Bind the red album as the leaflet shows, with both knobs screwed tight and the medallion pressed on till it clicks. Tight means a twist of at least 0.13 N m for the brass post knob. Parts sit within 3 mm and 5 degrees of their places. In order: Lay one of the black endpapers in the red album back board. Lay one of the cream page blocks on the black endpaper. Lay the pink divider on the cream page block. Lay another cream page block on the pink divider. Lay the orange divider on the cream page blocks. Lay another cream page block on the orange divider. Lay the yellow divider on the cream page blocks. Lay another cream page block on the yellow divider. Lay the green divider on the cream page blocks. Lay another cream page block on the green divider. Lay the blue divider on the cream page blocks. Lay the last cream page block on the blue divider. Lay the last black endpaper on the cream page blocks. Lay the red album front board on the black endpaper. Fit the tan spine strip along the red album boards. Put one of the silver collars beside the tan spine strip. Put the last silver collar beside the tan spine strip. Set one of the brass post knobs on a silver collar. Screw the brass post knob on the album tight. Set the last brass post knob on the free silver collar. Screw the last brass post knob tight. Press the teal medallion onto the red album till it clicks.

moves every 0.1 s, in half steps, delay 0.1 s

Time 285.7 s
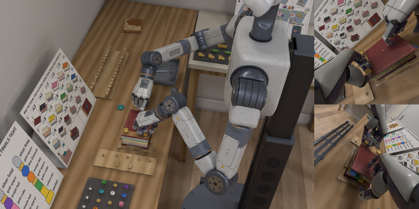C541 R502811599495598483474482405041t515508617i515586618m506543574r490540566l479539560e568775685 L504806561500600499596500471013t517467624i524440624m506439624r490460560l479460555e572801499

L496498500502614498500
L496498500502614498500l500499498
L498498502502614500500
L498498502502618500500r500499499e419452479
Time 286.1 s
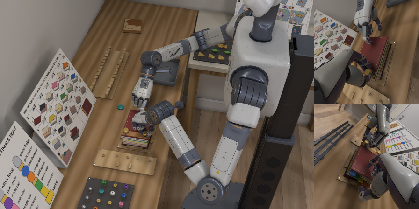C541 R502811599495598483474482405041t515508617i515586618m506543574r490540566l479539560e568775685 L504806561500600499551499414012t517467624i524440624m506439624r490459557l478459552e560791481

L498498502502616498500
L498498502502618498500
L498498502502618498500t499479492r499499499e414472543
L498498502502618498500
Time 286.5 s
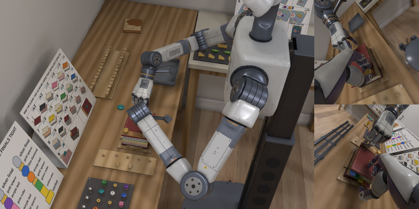C541 R502811599495598483474483405041t515508617i515586618m506543574r490540566l479539560e568775685 L504806561499600499476499403012t517467624i524440624m506439624r490458557l478458551e544783480

L498498504500612498500t499484494i499506498m500506497e410450542
L498498502500572500500t499495498i500502499m500502499r501500500
L500498502500520500500t500501500i500499500m500499500e474474498
L502498502500460500500t499504500i500498500m500497500
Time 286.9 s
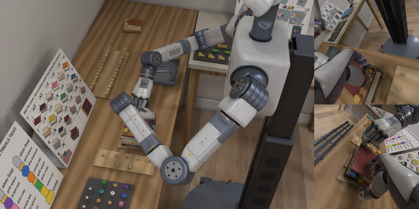C541 R502811599496598483474482405041t515508617i515586618m506543574r490540566l479539560e568775685 L503806561500600500420500440013t518467624i524438624m506439624r490458556l478458551e529775487

L500498500500416500500t499504500i500496500m500495500
L500500498500392500500
L500500498500384500500i500499500m500498500
L502500500502384500500t499502500i500499500m500499500r499501502l500500502
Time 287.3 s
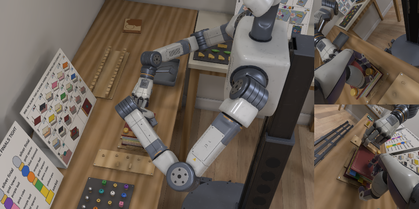C541 R502811599496598483474482405041t515508617i515586618m506543574r490540566l479539560e568775685 L503806561500600499453499412022t518472624i524435624m506434624r491458556l478458551e536776479

L500500502502384500500t498503501i500498501m500499501r499502506l501502505e577526468
L500500502502384500500m500498501r499501505l500501503
L500498502500384502500i500498501l501502505e569550518
L502498502500384502500r500500502l500501504
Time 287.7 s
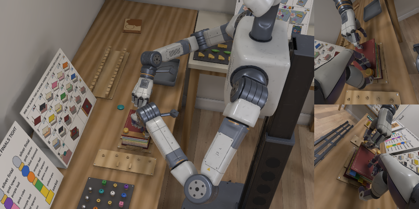C541 R502811599495598483474482405041t515508617i515586618m506543574r490540566l479539560e568775685 L503806561501600500529500404026t516474624i524433625m506433625r490460561l479460555e551781472

L500500500500384502500r500500502
L500500500500384502500r500500502
L500500500498382500500r500500502
L500500502498382500500r500500502l501500501
